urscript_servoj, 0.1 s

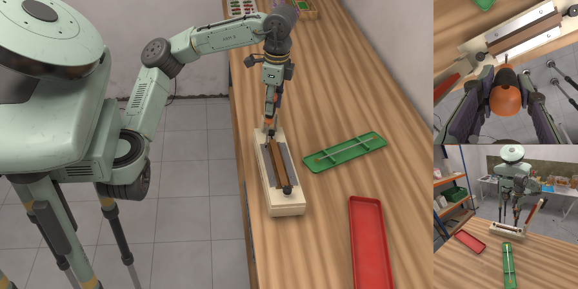R joints -79 112 63 94 -116 -113 -2, 624 200 241, 0 0 -100, -40 -92 0, 31. Torso joints 602. Base. Camera 443 -657 889, 2 73 -68, 100 -4 -1
servoj([-1.3804, 1.9586, 1.0981, 1.6465, -2.0326, -1.9746, -0.0431])
rq_move(189)
set_torso([0.602])
set_base([0.000, 0.000, 0.0000])

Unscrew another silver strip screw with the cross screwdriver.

servoj([-1.3756, 1.9504, 1.0924, 1.6535, -2.0274, -1.9791, 0.4436])
rq_move(209)
set_torso([0.603])
set_base([0.000, 0.000, 0.0002])
